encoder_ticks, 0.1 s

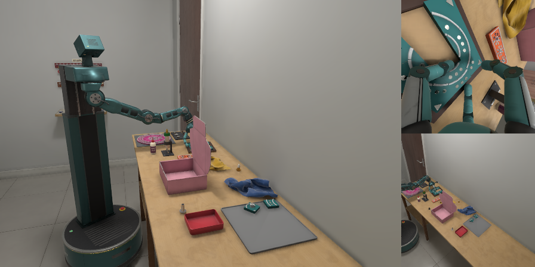R joints -72 58 43 -23 -75 154, 383 519 841, 51 -40 -76, -15 -92 37, 62, tips 0 -40 153, 33 19 153, -34 20 153. Torso joints 542. Base. Camera 1586 -625 1420, -67 68 -29, 71 71 2
1226,2713,2533,1787,1191,3801,62,0,-40,153,33,19,153,-34,20,153,542,0,0,2048

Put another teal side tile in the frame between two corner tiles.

1226,2723,2560,1788,1157,3799,62,0,-40,152,34,20,153,-35,20,153,543,0,0,2048
